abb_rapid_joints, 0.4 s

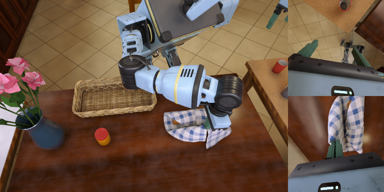R joints 146 28 -93 70 -77 100 -25, 633 -198 144, 0 -1 -100, -93 37 0, 2. L joints 35 122 33 113 131 -100 37, 387 365 252, 0 0 -100, 0 -100 0, 110. Torso joints 213. Base. Camera 789 -528 760, -51 24 -83, 44 90 -2
T_ROB_R: MoveAbsJ [146.2,27.9,-93.1,70.3,-77.3,100.3,-25.5], vmax, fine, tool0;
T_ROB_R: g_MoveTo 2.5;
T_ROB_L: MoveAbsJ [35.3,121.6,32.9,112.9,130.8,-100.2,37.2], vmax, fine, tool0;
T_ROB_L: g_MoveTo 110.0;
Set_torso [213.4];
Set_base [0.0,0.0,0.0];

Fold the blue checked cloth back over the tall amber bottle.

T_ROB_R: MoveAbsJ [150.1,33.1,-91.5,92.3,-71.0,99.9,-8.0], vmax, fine, tool0;
T_ROB_R: g_MoveTo 5.7;
Set_base [-0.2,-0.1,0.0];
